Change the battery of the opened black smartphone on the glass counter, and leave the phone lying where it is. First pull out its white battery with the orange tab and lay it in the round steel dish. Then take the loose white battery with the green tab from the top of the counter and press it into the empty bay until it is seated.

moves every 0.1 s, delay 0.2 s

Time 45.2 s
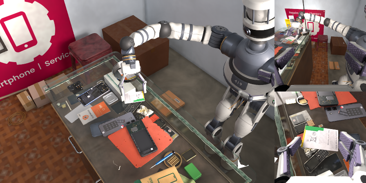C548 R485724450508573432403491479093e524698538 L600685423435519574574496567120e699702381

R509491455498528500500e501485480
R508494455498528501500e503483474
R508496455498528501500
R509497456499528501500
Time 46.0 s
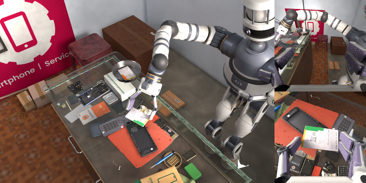C548 R493719415458572445415491553093e529684515 L600685423435519574574496567120e699702380

R509506456499527502500
R508508463499522502500
R507510473499515502500
R504509485499508502500
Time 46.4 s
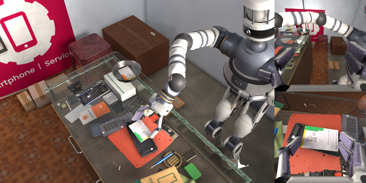C548 R497721397440572464441491580093e543683487 L600685423435519574574496567120e699702381

R502507494
hold
hold
hold
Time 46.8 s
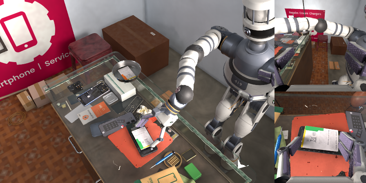C548 R499725392436570470449490586093e554690474 L600685423435519574574496567120e699702381

hold
R499503500
R499506500
R499506500
R500504501
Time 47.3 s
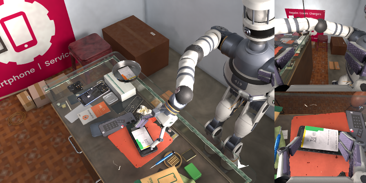C548 R499725392436570470449490586093e554690474 L600685423435519574574496567120e699702381

R500503500501500499500
R500503500
hold
R500502500500501500510
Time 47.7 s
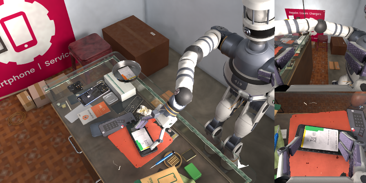C548 R498727392436571470449490586093e554691474 L600685423435519574574496567120e699702381

R500502500500500500507
R500502500500500500500
hold
hold
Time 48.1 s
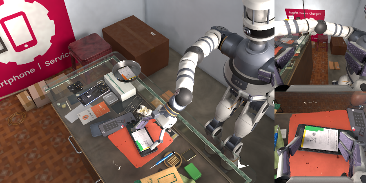C548 R498728392436571470450490586093e555692473 L600685423435519574574496567120e699702381

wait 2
R500498500
R499495500500500501500
R495493497499498505500
R490492496499497509500
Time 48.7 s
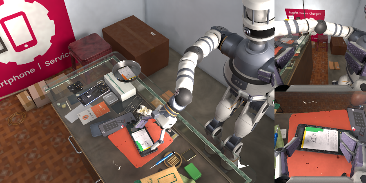C548 R498727392436571471450490586100e554691474 L600685423435519574574496567120e699702381

R492495497499498507500
hold
hold
R500499500500500500466
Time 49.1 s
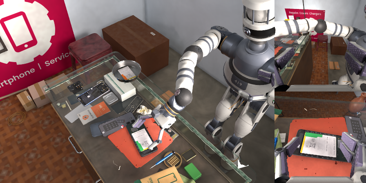C548 R496725391431565468448487585100e554691474 L600685423435519574574496567120e699702381

hold
R500500499
hold
hold
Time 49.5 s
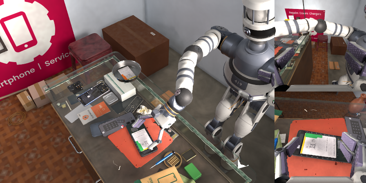C548 R496725391431565468449487585090e554691474 L600685423435519574574496567120e699702381

hold
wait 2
R500503500
R500506501
R500507501
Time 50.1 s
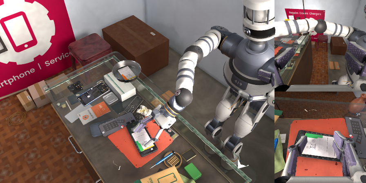C548 R496725390431565468449487585066e554691474 L600685423435519574574496567120e699702381

R499505500
R500505500500501500500
R500506500
hold
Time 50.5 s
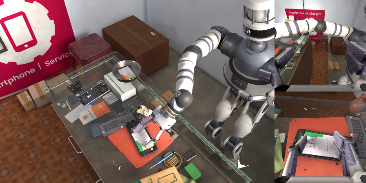C548 R496727391431564468449487585066e553691474 L600685423435519574574496567120e699702381

hold
R499501500
R499496500
R500491500
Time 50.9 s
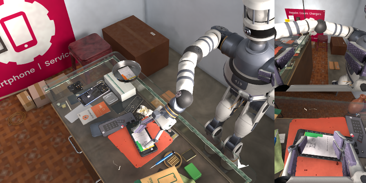C548 R496727391430564468449487585066e553692474 L600685423435519574574496567120e699702381

R500486501500499500540
R503481504500497499540
R505477509499494497540
R510472517499488494540
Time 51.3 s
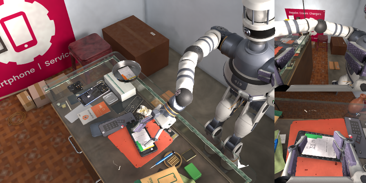C548 R496724391431564468449487585066e554691474 L600685423435519574574496567120e699702380

R514470524499482492540
R517470529499479491540
R517474528500479490523
R515479524501482491500
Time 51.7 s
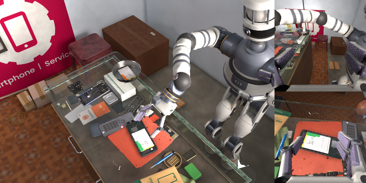C548 R499713397440568457436491576097e545680488 L600685423435519574574496567120e699702381

R511485518501487493500
R507493510501493496500
R503498504
hold
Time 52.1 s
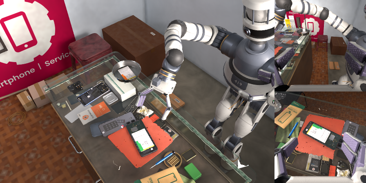C548 R505704407460573445419499558111e537676504 L600685423435519574574496567120e699702381

hold
hold
hold
hold
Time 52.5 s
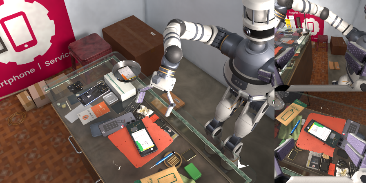C548 R506703408462574445417500556120e536675505 L600685423435519574574496567120e699702381

hold
hold
hold
hold
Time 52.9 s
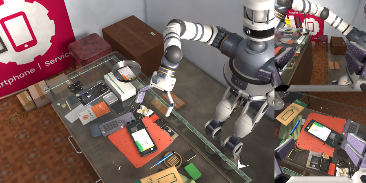C548 R506703408462574445417500556120e536675505 L600685423435519574574496567120e699702381

hold
hold
hold
hold
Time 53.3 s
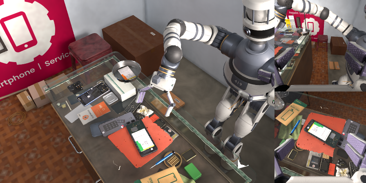C548 R506703408462574445417500556120e536675505 L600685423435519574574496567120e699702381

done
